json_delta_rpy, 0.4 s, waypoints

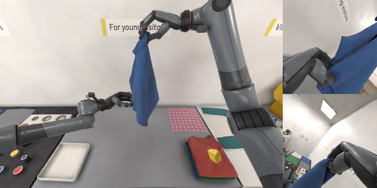R 610 -11 1393, 11 69 -71, 15 69 70, 0, tips 16 44 121, 24 57 124, 6 57 124, -13 52 121. L 597 51 1097, -27 -96 -9, -96 27 -1, 36, tips 17 -21 123, 26 -73 125, 6 -73 124, -15 -72 121. Base. Head 0 35. Camera 138 0 1466, 82 0 -57, 0 -100 0

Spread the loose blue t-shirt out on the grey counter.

{"right": {"position": {"x": 0.8, "y": 0.2, "z": -0.7}, "thumb": {"thumb_x": 4.5, "thumb_y": 24.7, "thumb_z": -13.2}, "index": {"index_x": -1.9, "index_y": -18.3, "index_z": -8.1}, "middle": {"middle_x": 0.0, "middle_y": -10.2, "middle_z": -4.6}, "ring": {"ring_x": -0.1, "ring_y": 0.1, "ring_z": 0.0}}, "left": {"position": {"x": -2.2, "y": 3.1, "z": -4.6}, "rotation": {"roll": 0.2, "pitch": 0.1, "yaw": -5.5}, "grip": 0.22, "thumb": {"thumb_x": 0.4, "thumb_y": -9.0, "thumb_z": -0.9}, "index": {"index_x": -0.6, "index_y": 7.2, "index_z": -0.2}, "middle": {"middle_x": 0.0, "middle_y": 5.1, "middle_z": -0.3}, "ring": {"ring_x": 0.9, "ring_y": 4.5, "ring_z": 0.0}}, "head": {"pan": 0.0, "tilt": 0.1}}
